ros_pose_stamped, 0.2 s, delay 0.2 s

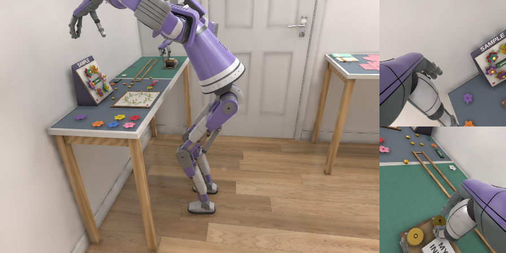R 319 -489 869, -6 9 -99, 82 57 0, 9, tips 16 29 124, 16 63 126, 7 45 62, -10 42 56. L 399 325 1180, 0 0 -100, -100 0 0, 96, tips 15 12 123, 21 -106 124, 4 -106 125, -13 -107 122. Base. Camera -210 1368 1346, 17 -86 -48, -98 -17 -5
right_pose: {position: {x: 0.3186, y: -0.4893, z: 0.8692}, orientation: {x: -0.461, y: -0.886, z: -0.025, w: 0.047}}
right_gripper: {position: 0.0094}
right_thumb: {thumb_x: 0.0160, thumb_y: 0.0294, thumb_z: 0.1243}
right_index: {index_x: 0.0155, index_y: 0.0626, index_z: 0.1257}
right_middle: {middle_x: 0.0066, middle_y: 0.0451, middle_z: 0.0623}
right_ring: {ring_x: -0.0101, ring_y: 0.0425, ring_z: 0.0559}
left_pose: {position: {x: 0.3986, y: 0.3253, z: 1.1797}, orientation: {x: 0.707, y: -0.707, z: 0.000, w: 0.000}}
left_gripper: {position: 0.0960}
left_thumb: {thumb_x: 0.0150, thumb_y: 0.0120, thumb_z: 0.1231}
left_index: {index_x: 0.0211, index_y: -0.1057, index_z: 0.1242}
left_middle: {middle_x: 0.0040, middle_y: -0.1062, middle_z: 0.1253}
left_ring: {ring_x: -0.0126, ring_y: -0.1069, ring_z: 0.1215}
base: {forward: 0.0000, left: 0.0000, turn_left: 0.000}

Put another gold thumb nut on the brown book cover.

right_pose: {position: {x: 0.3187, y: -0.4893, z: 0.8692}, orientation: {x: -0.461, y: -0.886, z: -0.025, w: 0.047}}
right_gripper: {position: 0.0142}
right_thumb: {thumb_x: 0.0158, thumb_y: 0.0259, thumb_z: 0.1243}
right_index: {index_x: 0.0153, index_y: 0.0659, index_z: 0.1258}
right_middle: {middle_x: 0.0066, middle_y: 0.0452, middle_z: 0.0622}
right_ring: {ring_x: -0.0100, ring_y: 0.0420, ring_z: 0.0562}
base: {forward: -0.0001, left: 0.0000, turn_left: 0.000}
